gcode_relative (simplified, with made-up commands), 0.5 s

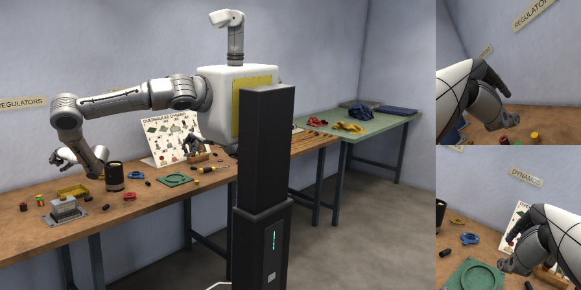R 432 -45 976, 50 27 -82, 85 0 52, 20, tips 14 25 135, 17 76 136, 7 47 80, -11 43 71. L 646 511 979, 64 30 -71, -46 -59 -66, 20, tips 14 -25 135, 16 -76 136, 7 -47 80, -11 -43 71. Base. Camera -900 970 1538, 70 -65 -30, -68 -74 1

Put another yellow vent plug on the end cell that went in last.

T1 G91 G1 X-36.4 Y-24.6 Z-83.7 A-11.6 B21.9 C-5.4 S19.4
T2 G91 G1 X44.8 Y43.6 Z-69.6 A-11.0 B23.3 C-2.2 S20.7
